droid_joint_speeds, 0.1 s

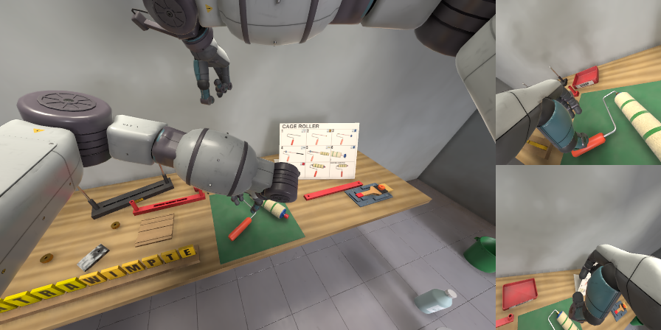R joints 142 23 -97 101 -104 99 -75, 729 18 1294, 9 0 -100, 86 -51 8, 18, tips 24 31 134, 26 85 135, 9 55 93. L joints 118 12 -111 113 63 -105 144, 604 -56 945, 6 7 -100, -73 -67 -9, 46, tips 21 -25 153, 30 -91 154, 6 -91 154. Torso joints 476. Base. Camera 204 -11 1450, 78 -10 -62, -13 -99 0

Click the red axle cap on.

done
